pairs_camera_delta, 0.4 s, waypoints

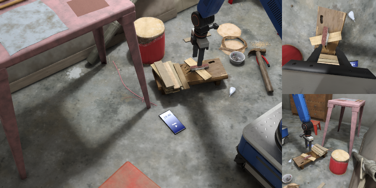R 302 -185 1977, 2 66 75, 25 72 -65, 60. Camera 1556, -1 -66 -75

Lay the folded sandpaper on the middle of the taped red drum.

position x=+20 y=-2 z=+44 rotation rx=+0.5 ry=+0.9 rz=+0.8
